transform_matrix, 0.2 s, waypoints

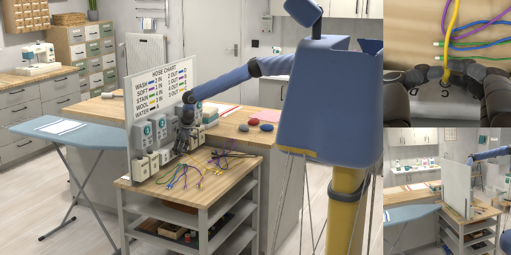R 901 -242 78, 22 1 -98, -1 100 0, 5, tips 0 -17 159, 15 8 162, -15 13 161. Base. Camera -515 1993 1134, 49 -81 -32, -86 -51 -2
matrix: -0.975 -0.010 0.222 0.901 -0.009 1.000 0.005 -0.242 -0.222 0.003 -0.975 0.078; gripper: 0.005; thumb: 0.000 -0.017 0.159; index: 0.015 0.008 0.162; middle: -0.015 0.013 0.161
base: 0.000 0.000 0.000

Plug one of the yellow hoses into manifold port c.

matrix: -0.975 -0.010 0.221 0.907 -0.009 1.000 0.005 -0.242 -0.222 0.003 -0.975 0.078; gripper: 0.000; thumb: 0.000 -0.010 0.156; index: 0.015 0.000 0.157; middle: -0.015 0.006 0.158
